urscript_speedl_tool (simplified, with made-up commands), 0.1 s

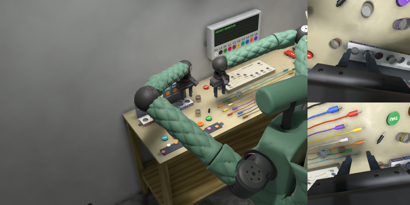R 258 1192 1584, 0 100 0, -88 0 -47, 45. L 59 1200 1599, 0 100 -1, -88 0 -47, 45. Base. Camera 1279, -7 61 79, 99 12 0

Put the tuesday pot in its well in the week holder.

right: speedl(in_tool([0.125, -0.202, 0.008, 0.00, 0.00, 0.00]), a=5)
right: rq_move(150)
left: speedl(in_tool([-0.002, -0.185, 0.016, 0.00, 0.00, 0.00]), a=5)
left: rq_move(151)
set_base([0.000, 0.000, 0.00])
